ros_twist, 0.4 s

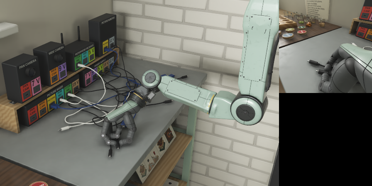R 437 165 -3, -24 46 -85, 88 48 1, 0, tips 24 41 128, 25 67 130, 8 52 86, -14 48 77. Base. Camera -47 1004 707, 39 -80 -46, -90 -45 2

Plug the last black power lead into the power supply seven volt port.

twist: {linear: {x: 0.000, y: 0.000, z: 0.040}, angular: {x: 0.00, y: 0.00, z: 0.00}}
gripper: {position: 0.000}
thumb: {thumb_x: -0.001, thumb_y: -0.003, thumb_z: 0.001}
index: {index_x: 0.001, index_y: 0.003, index_z: 0.003}
middle: {middle_x: 0.000, middle_y: 0.001, middle_z: -0.014}
ring: {ring_x: 0.000, ring_y: 0.003, ring_z: -0.011}
cmd_vel: {linear: {x: 0.000, y: 0.000}, angular: {z: 0.000}}
